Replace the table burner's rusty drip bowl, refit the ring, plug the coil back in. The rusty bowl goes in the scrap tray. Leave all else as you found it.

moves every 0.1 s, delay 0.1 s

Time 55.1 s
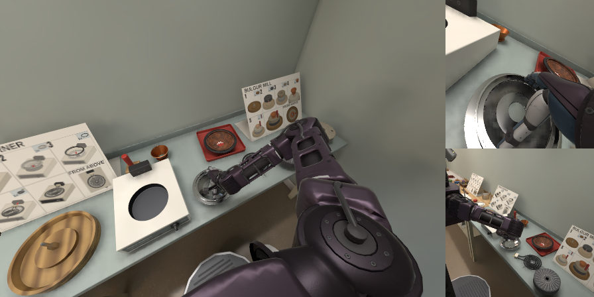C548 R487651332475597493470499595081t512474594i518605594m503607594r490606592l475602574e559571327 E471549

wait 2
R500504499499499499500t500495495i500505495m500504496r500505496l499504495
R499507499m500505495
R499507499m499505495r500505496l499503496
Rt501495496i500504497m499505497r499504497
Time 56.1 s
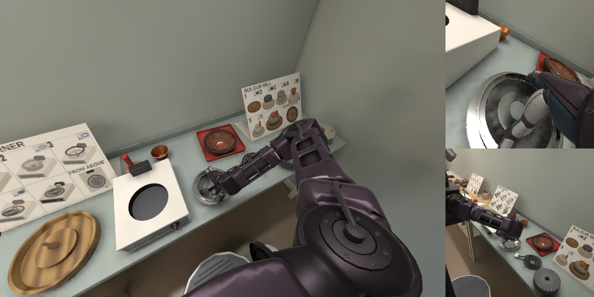C548 R487652332475597493469499595081t512474592i517608591m504609591r490609589l475604571e559572327 E471549

Rt502490492i501505496m498505498r498505497
Rt502489491i501506496r498506497
Rt502489490m498506498r497506496
Rt502488489i501506495r497506496
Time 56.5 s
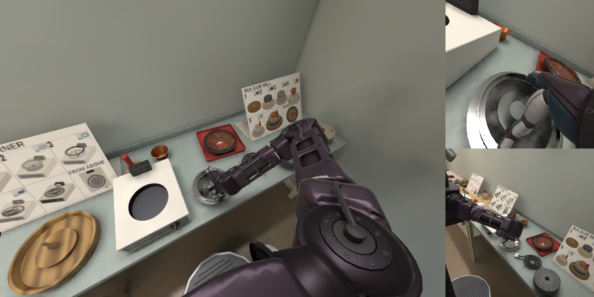C548 R487652332475597493469499595081t512474592i517608591m504610591r490609589l474604571e559572327 E471549

Rt502487488i501507495r497506495
Rt502486487i502507494r497507495
Rt503485486m497506497
Rt503484485r497507494
Rt503483485i502508494r497508494
Rt503483484m497507497r496508494
Rt503482483r496509493
Rt503481482i503509493
Rt503480481
Rt505494497l493500499
Rt505494496
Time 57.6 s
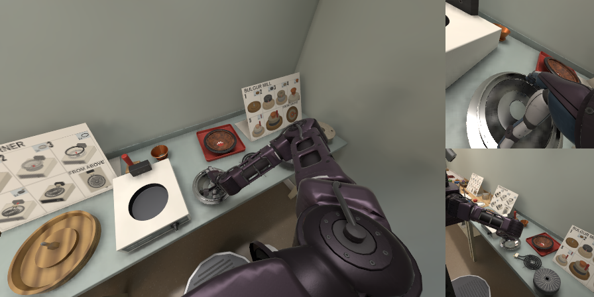C548 R487652332475597493469498595081t513474593i517608591m504610591r490609589l474605571e559572327 E471549

hold
Rt503492493
Rt501490492i503506495m498505498r497507494
Rm498504498l499502497
